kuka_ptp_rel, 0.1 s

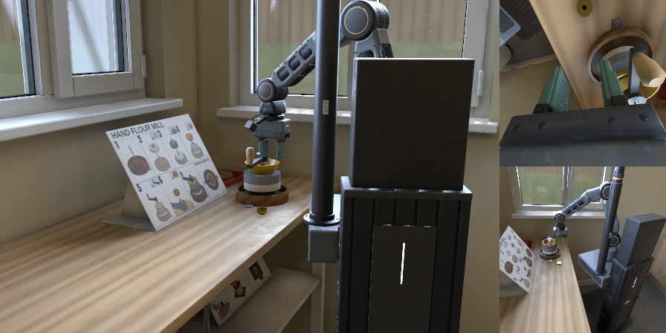R joints -58 9 120 0 51 -101, 257 311 958, 0 0 -100, 37 93 0, 42. Torso joints 463. Base. Camera -1286 192 1274, 97 12 -22, 12 -99 0

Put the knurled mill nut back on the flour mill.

PTP_REL {A1 -1.70, A2 2.76, A3 0.66, A4 -0.01, A5 -3.42, A6 1.71}
